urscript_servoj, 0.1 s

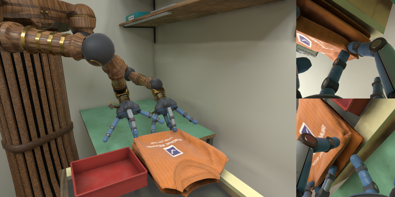R joints -16 85 -122 104 61 -105 -4, 498 118 959, 59 -41 -69, -41 58 -70, 38, tips 0 -29 179, 146 0 157, 0 29 179, -146 0 158. L joints 89 56 -111 120 49 -46 -11, 641 266 951, 58 -41 -70, -42 58 -70, 2, tips 0 20 178, 116 0 177, 0 -1 179, -123 0 175. Torso joints 451. Base. Camera 970 -569 1377, -48 83 -28, 87 49 -3
servoj([-0.2787, 1.4803, -2.1236, 1.8110, 1.0565, -1.8268, -0.0717]) # right
rq_move(205) # right
set_thumb([0.000, -0.029, 0.179]) # right
set_index([0.146, 0.000, 0.157]) # right
set_middle([0.000, 0.029, 0.179]) # right
set_ring([-0.146, 0.000, 0.158]) # right
servoj([1.5617, 0.9730, -1.9367, 2.1028, 0.8500, -0.8022, -0.1979]) # left
rq_move(253) # left
set_thumb([0.000, 0.020, 0.178]) # left
set_index([0.116, 0.000, 0.177]) # left
set_middle([0.000, -0.001, 0.179]) # left
set_ring([-0.123, 0.000, 0.175]) # left
set_torso([0.451])
set_base([0.000, 0.000, 0.0000])

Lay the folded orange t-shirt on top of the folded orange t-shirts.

servoj([-0.2909, 1.5179, -2.1235, 1.8340, 1.1010, -1.8220, -0.0527]) # right
set_thumb([0.000, -0.030, 0.179]) # right
set_index([0.146, 0.000, 0.158]) # right
set_middle([0.000, 0.030, 0.180]) # right
set_ring([-0.146, 0.000, 0.157]) # right
servoj([1.5628, 0.9681, -1.9387, 2.1032, 0.8347, -0.8007, -0.1980]) # left
rq_move(255) # left
set_thumb([0.000, 0.010, 0.173]) # left
set_middle([0.000, 0.017, 0.168]) # left
set_ring([-0.129, 0.000, 0.171]) # left
set_base([0.000, 0.000, -0.0001])
